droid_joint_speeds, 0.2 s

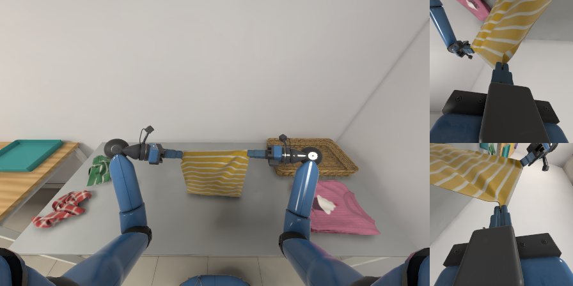R joints 20 22 111 81 -101 -164, 547 -155 1195, 29 93 -24, -36 34 87, 2. L joints 18 25 117 72 -109 162, 541 155 1197, 30 -85 -44, 81 47 -34, 2. Torso joints 717. Base. Head 0 42. Camera 114 0 1650, 74 0 -67, 0 -100 0

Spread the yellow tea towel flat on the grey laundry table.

[0.08, -0.35, 0.26, 0.00, -0.02, -0.02, 1.00, 0.07, -0.35, 0.27, 0.01, -0.01, 0.04, 1.00, 0.000, 0.000, 0.000, 0.00, 0.00, 0.00]
